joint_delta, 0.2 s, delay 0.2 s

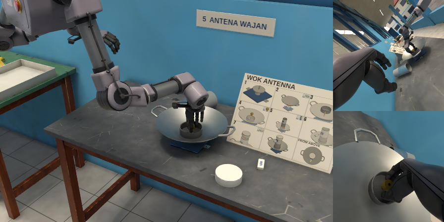R joints -2 20 89 50 -65 -58, 420 -320 862, 0 -2 -100, 64 77 -1, 35, tips 15 22 125, 23 72 125, 5 72 125, -13 72 121, -33 73 109. L joints -24 32 134 76 -51 -62, 356 172 1069, 39 -38 -84, -27 82 -50, 49, tips 15 -15 124, 23 -79 125, 5 -79 125, -14 -79 122, -35 -80 109. Torso joints 634. Base. Camera -457 -1244 1642, 55 68 -49, 77 -64 -2

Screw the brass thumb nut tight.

R688471278513184001501t500499500i500501501r500499500l500500500 L500501500501501500501t500500500r500500500l500500500 B500500500
